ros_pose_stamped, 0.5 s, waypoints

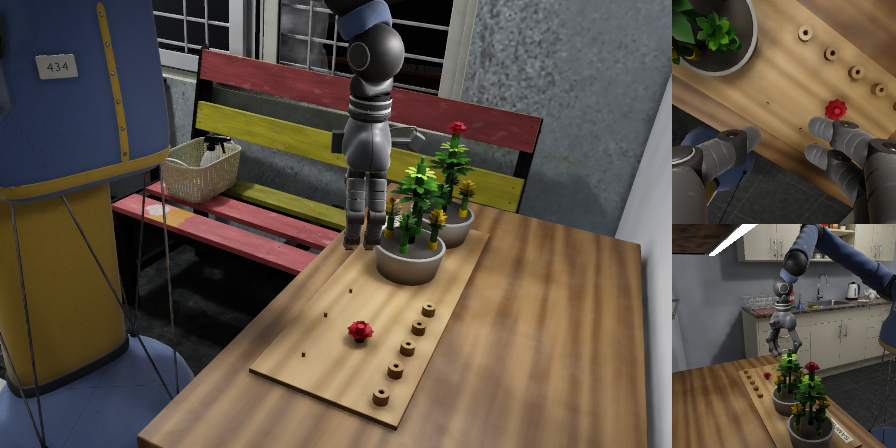R 752 110 154, 0 0 -100, 73 -68 0, 47, tips 0 -35 177, 15 34 178, -15 34 178. Base. Camera 1231 -528 571, -56 69 -46, 75 66 8
pose: {position: {x: 0.7525, y: 0.1099, z: 0.1540}, orientation: {x: -0.917, y: -0.399, z: 0.000, w: 0.002}}
gripper: {position: 0.0466}
thumb: {thumb_x: 0.0000, thumb_y: -0.0353, thumb_z: 0.1766}
index: {index_x: 0.0152, index_y: 0.0338, index_z: 0.1778}
middle: {middle_x: -0.0152, middle_y: 0.0337, middle_z: 0.1781}
base: {forward: 0.0000, left: 0.0000, turn_left: 0.000}

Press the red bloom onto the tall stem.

pose: {position: {x: 0.8054, y: 0.0518, z: 0.0849}, orientation: {x: -0.917, y: -0.398, z: 0.000, w: 0.001}}
gripper: {position: 0.0467}
thumb: {thumb_x: 0.0000, thumb_y: -0.0353, thumb_z: 0.1765}
index: {index_x: 0.0152, index_y: 0.0339, index_z: 0.1778}
middle: {middle_x: -0.0152, middle_y: 0.0337, middle_z: 0.1780}
base: {forward: 0.0000, left: -0.0001, turn_left: 0.000}
